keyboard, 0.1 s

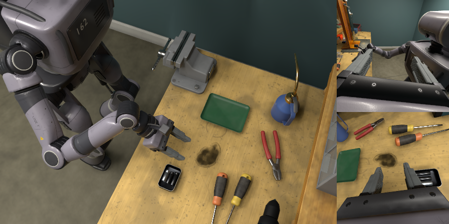R 42 918 373, 73 65 -21, -32 6 -94, 51. L 13 611 820, -65 7 -76, -76 6 65, 94. Camera 1901, 0 88 48, 100 0 0

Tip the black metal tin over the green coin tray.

R> a17 s11 k1 e1 z28
